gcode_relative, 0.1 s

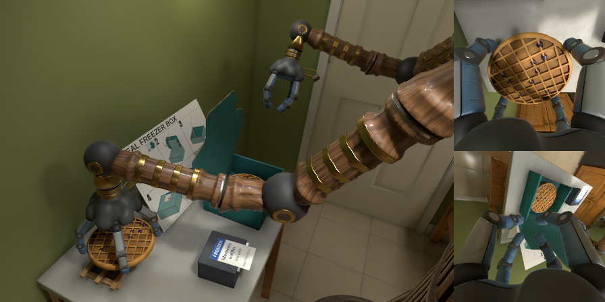R 665 -156 1090, -10 52 -85, 22 84 49, 43, tips 0 -31 179, 32 0 179, 0 31 179, -32 0 179. L 668 538 932, 1 1 -100, -47 -88 -1, 174, tips 0 98 180, 94 1 180, 0 -95 180, -93 1 180. Base. Camera 77 799 1671, 53 -62 -59, -74 -67 4

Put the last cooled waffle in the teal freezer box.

T1 G91 G1 X9.0 Y9.5 Z17.2 A2.7 B1.5 C-0.8 S43.3
T2 G91 G1 X-15.6 Y-16.7 Z1.4 A0.0 B0.0 C0.0 S158.7
